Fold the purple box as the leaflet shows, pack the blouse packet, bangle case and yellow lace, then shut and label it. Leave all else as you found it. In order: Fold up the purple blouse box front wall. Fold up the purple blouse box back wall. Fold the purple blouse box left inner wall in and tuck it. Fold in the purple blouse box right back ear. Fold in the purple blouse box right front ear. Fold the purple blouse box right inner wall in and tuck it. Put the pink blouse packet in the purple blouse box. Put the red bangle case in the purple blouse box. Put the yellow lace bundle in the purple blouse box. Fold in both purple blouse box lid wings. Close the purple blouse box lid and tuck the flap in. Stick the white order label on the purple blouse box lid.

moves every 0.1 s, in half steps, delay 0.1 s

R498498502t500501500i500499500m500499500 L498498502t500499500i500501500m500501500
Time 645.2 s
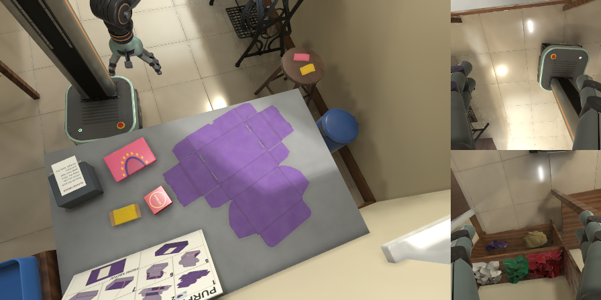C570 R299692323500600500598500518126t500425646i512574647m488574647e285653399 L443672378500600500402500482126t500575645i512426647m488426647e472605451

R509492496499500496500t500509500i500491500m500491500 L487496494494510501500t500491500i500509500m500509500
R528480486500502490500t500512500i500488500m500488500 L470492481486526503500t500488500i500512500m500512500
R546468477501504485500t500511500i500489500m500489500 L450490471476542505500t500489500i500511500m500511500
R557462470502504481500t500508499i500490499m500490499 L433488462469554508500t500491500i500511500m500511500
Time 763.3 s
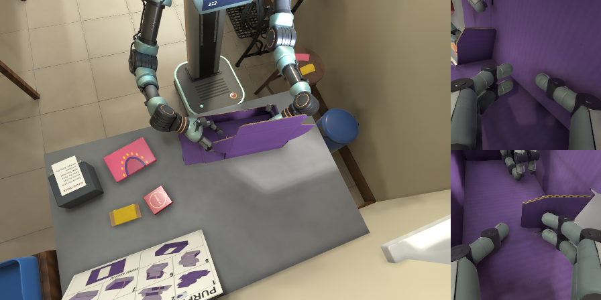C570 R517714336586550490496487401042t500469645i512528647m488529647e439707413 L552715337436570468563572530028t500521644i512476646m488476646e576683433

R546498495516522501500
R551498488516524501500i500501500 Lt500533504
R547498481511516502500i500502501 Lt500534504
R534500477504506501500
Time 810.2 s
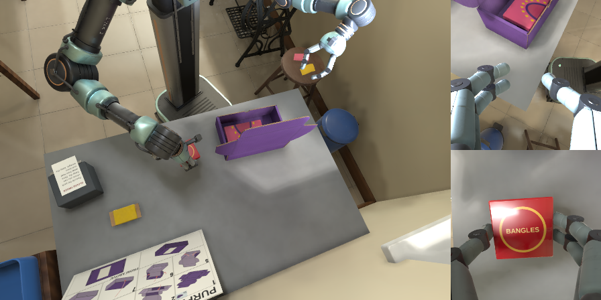C570 R488698318519596520548509412069t500453645i512539647m488539646e412644352 L598679394451575454432500573040t500529646i512472646m488472646e580664478

R584474586502514487500
R595476571497518484500
R604478553495520483500
R607482538495518485500
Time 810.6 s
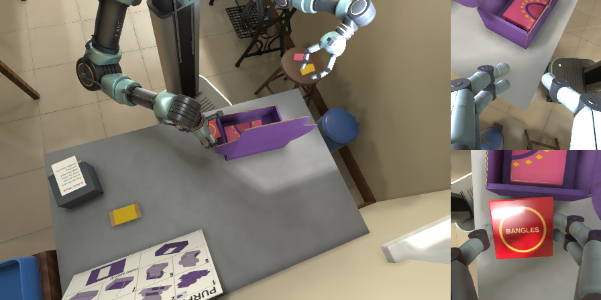C570 R507693335531594516537504407069t500453645i512539647m488539646e422658364 L598679394451575454432500573040t500529646i512472646m488472646e580664478

R603486527496516489500
R592490525498512492500
R578492525499508496500
R553494520500504500500
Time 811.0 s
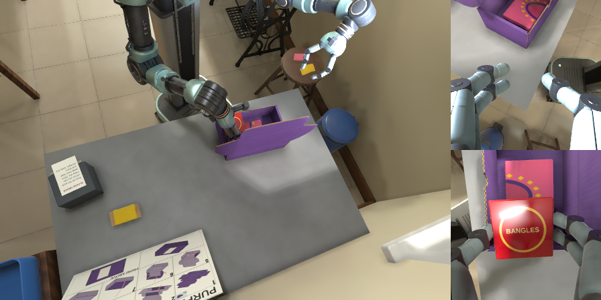C570 R529691341539591511527500404069t500453645i512539647m488539646e451672382 L599679394451575454432500573040t500529646i512472646m488472646e580664478

R518496509
R500498502
hold
hold
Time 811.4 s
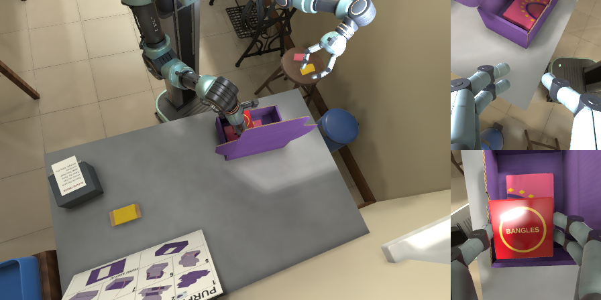C570 R534691343539592510526500403069t500453645i512539647m488539646e463673389 L599679394451574454432500573040t500529646i512472646m488472646e580664478

R500518492
R502550479
R502564479
R498560490
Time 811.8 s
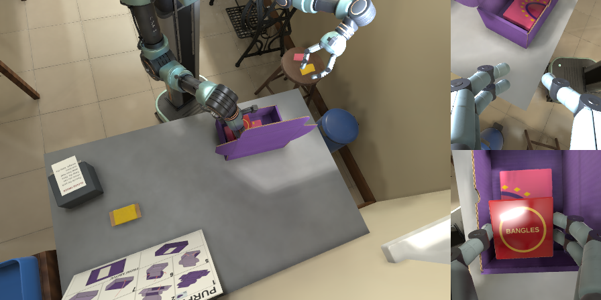C570 R535698340539592510526500403069t500453645i512539647m488539646e461673388 L599679395451574454432500573040t500529646i512472646m488472646e580664478

R498554500
R498552502
R498540502
R498526500i500491499m500494500
